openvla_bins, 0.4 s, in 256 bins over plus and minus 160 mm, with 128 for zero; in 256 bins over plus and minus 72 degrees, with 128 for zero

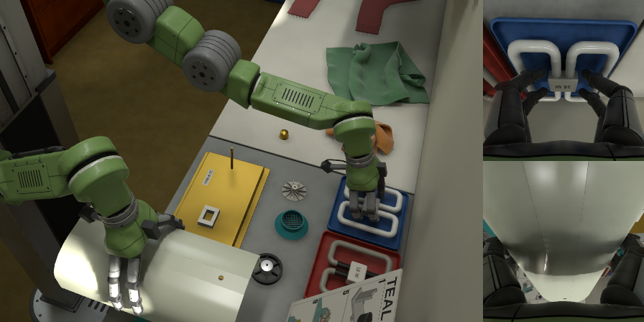R -158 182 824, 18 68 71, 34 -72 60, 126, tips 19 -85 139, 18 84 139, -18 82 141, -18 -83 140. L 297 99 1076, 31 70 65, 35 -72 60, 53, tips 18 35 146, 18 -34 146, -18 -34 146, -18 34 146. Base. Camera 1704, 2 -64 -77

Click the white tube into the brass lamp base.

128 128 128 128 128 128 255 128 128 128 128 128 128 128 128 128 128 128 128 128 129 129 128 127 129 90 128 124 128 128 131 128 128 132 128 128 125 128 128 128 128
